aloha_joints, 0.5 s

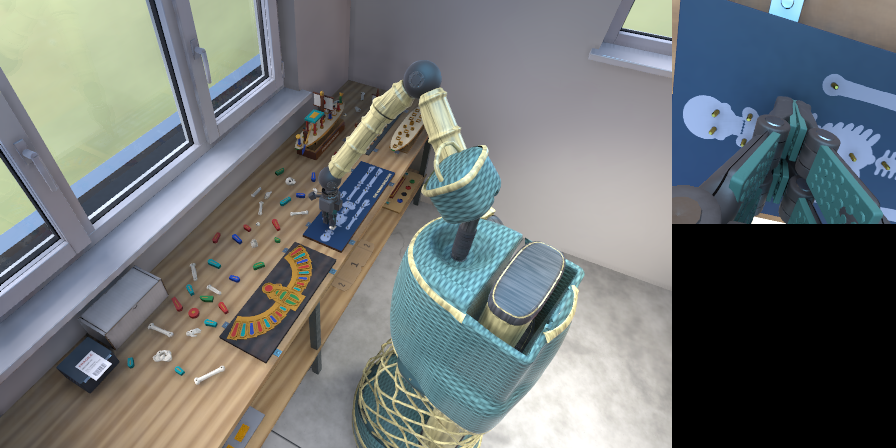R joints 139 15 21 119 -48 -33 38, 635 -140 40, 0 1 -100, 20 -98 0, 0. Torso joints 522. Base. Camera -178 785 1348, 44 -52 -73, -76 -65 1
[2.419, 0.255, 0.358, 2.079, -0.841, -0.573, 0.669, 0.00, 0.522, 0.000, 0.000, 0.000]

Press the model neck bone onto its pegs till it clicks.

[2.372, 0.238, 0.346, 2.069, -0.877, -0.535, 0.696, 0.00, 0.521, 0.000, 0.000, 0.000]
